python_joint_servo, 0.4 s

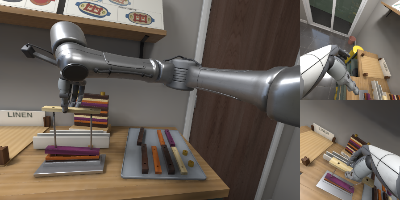R joints 85 39 -70 103 52 -100 114, 718 -62 234, 12 11 -99, 83 -56 4, 19, tips 16 32 134, 25 68 136, 7 68 135, -11 68 131. L joints 93 82 -59 125 -108 88 -22, 575 230 370, 64 -49 -59, -36 -87 33, 104, tips 9 10 133, 25 -112 135, 7 -113 135, -11 -113 131. Torso joints 717. Base. Camera 195 89 386, 66 -72 -21, -72 -69 9
right.servo_j([1.480, 0.681, -1.216, 1.805, 0.913, -1.753, 1.985])
right.gripper.move(0.019)
right.move_thumb(0.016, 0.032, 0.134)
right.move_index(0.025, 0.068, 0.136)
right.move_middle(0.007, 0.068, 0.135)
right.move_ring(-0.011, 0.068, 0.131)
left.servo_j([1.619, 1.436, -1.034, 2.180, -1.884, 1.533, -0.392])
left.gripper.move(0.104)
left.move_thumb(0.009, 0.010, 0.133)
left.move_index(0.025, -0.112, 0.135)
left.move_middle(0.007, -0.113, 0.135)
left.move_ring(-0.011, -0.113, 0.131)
torso.move(0.717)
base.move(0.000, 0.000, 0.000)

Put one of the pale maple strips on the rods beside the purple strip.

right.servo_j([1.464, 0.676, -1.222, 1.803, 0.897, -1.745, 1.995])
right.gripper.move(0.004)
right.move_thumb(0.015, 0.048, 0.129)
right.move_index(0.023, 0.058, 0.133)
right.move_middle(0.007, 0.065, 0.134)
right.move_ring(-0.011, 0.064, 0.130)
